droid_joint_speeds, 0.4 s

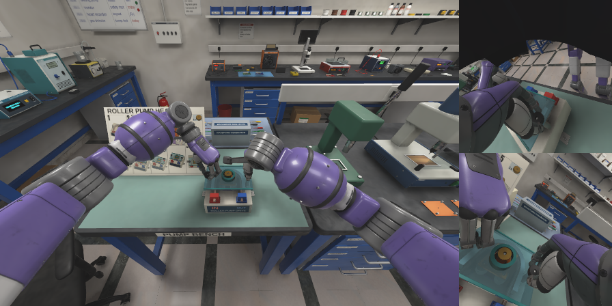R joints 65 28 -56 112 24 -95 63, 498 -66 125, -1 1 -100, 100 -7 -1, 16, tips 16 31 124, 25 61 125, 6 63 125, -10 41 58. L joints 81 24 -59 66 98 -94 -84, 498 79 126, 0 0 -100, 52 85 0, 16, tips 14 -30 124, 24 -63 125, 5 -61 125, -10 -43 56. Torso joints 494. Base. Head 0 41. Camera 135 1 545, 75 0 -66, 0 -100 0

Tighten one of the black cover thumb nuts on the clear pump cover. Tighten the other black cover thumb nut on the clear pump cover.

[0.00, 0.26, 0.04, 0.05, 0.42, 0.61, -0.75, 0.77, -0.003, -0.026, 0.005, 0.003, 0.020, 0.002, 0.000, 0.021, 0.003, 0.000, -0.001, 0.004, -0.21, 0.27, 0.15, 0.48, -0.12, 0.47, 0.85, 0.77, -0.002, 0.031, 0.005, 0.002, -0.022, 0.004, -0.001, -0.017, 0.004, 0.000, 0.001, 0.003, 0.000, 0.000, 0.000, 0.000, 0.00, 0.00]
